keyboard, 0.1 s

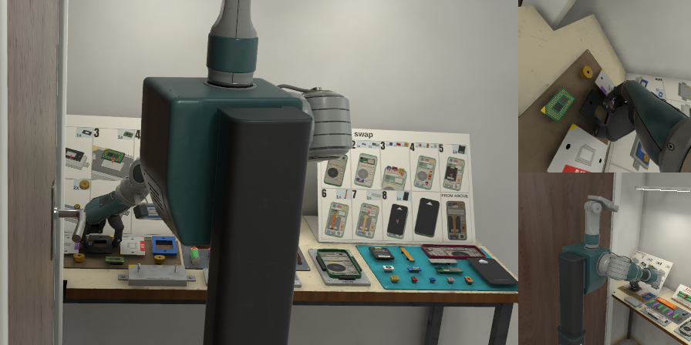R -306 752 1798, -5 94 33, -99 0 -16, 33, tips 15 13 124, 15 78 125, 6 44 70, -10 40 62, -21 39 56. Base. Camera 768, 3 29 96, 100 -9 0

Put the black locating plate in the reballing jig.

> d1 r7 s1 x15 middle 0 0 -2 ring 0 0 -2
